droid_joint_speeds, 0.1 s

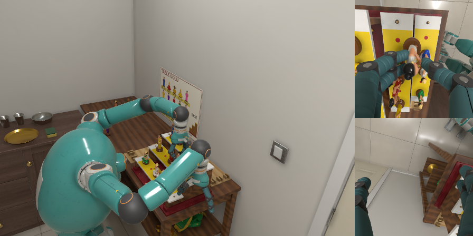R joints 106 101 -65 101 111 -108 -93, 402 -418 1139, 1 0 -100, -53 85 -1, 126, tips 0 -75 145, 12 75 146, -12 74 146. L joints 128 22 -70 69 -71 100 -87, 432 -112 1128, 1 -1 -100, -97 -24 -1, 15, tips 0 18 145, 12 -14 147, -12 -14 146. Torso joints 454. Base. Camera 44 -1161 1907, 30 84 -45, 95 -31 5

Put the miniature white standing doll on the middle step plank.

[0.00, 0.01, 0.00, 0.01, 0.01, 0.00, 0.00, 0.00, 0.000, 0.000, 0.000, 0.000, 0.000, 0.000, 0.000, 0.000, 0.000, -0.20, 0.00, -0.10, -0.17, -0.13, -0.12, -0.27, 1.00, 0.000, 0.000, 0.000, 0.000, 0.000, 0.000, 0.000, 0.000, 0.000, 0.000, 0.000, 0.000, 0.00]
